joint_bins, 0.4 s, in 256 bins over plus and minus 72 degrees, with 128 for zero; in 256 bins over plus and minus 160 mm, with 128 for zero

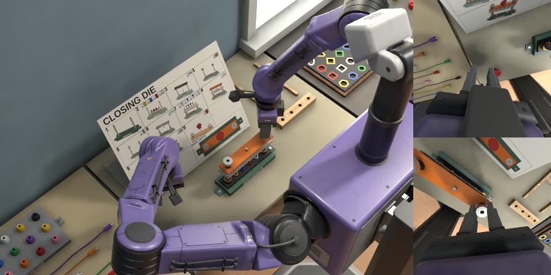R joints 150 -15 22 118 12 -33 166, 400 -79 134, 0 0 -100, 73 -68 0, 25. L joints 127 59 39 120 -61 -78 44, 428 264 132, 0 0 -100, -50 -87 0, 26. Torso joints 699. Base. Camera -234 704 1496, 43 -39 -81, -69 -72 -2

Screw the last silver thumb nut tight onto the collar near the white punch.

128 128 128 128 128 128 128 98 128 128 128 128 128 128 128 71 128 128 128 128
